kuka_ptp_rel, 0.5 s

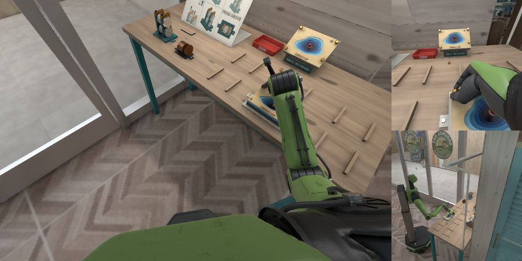R joints 20 29 105 -84 86, 597 -376 51, 55 16 -82, 28 -96 0, 3, tips 17 34 125, 16 59 126, 7 45 63, -10 43 56. Torso joints 659. Base. Head -8 58. Camera 118 -10 540, 53 -7 -85, -14 -99 0

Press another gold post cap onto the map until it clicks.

PTP_REL {A1 0.05, A2 -0.08, A3 -0.04, A4 0.01, A5 -0.06}
GRIP(11.0)
SET_thumb({thumb_x -0.5, thumb_y -7.6, thumb_z 0.8})
SET_index({index_x -0.2, index_y 6.1, index_z 0.7})
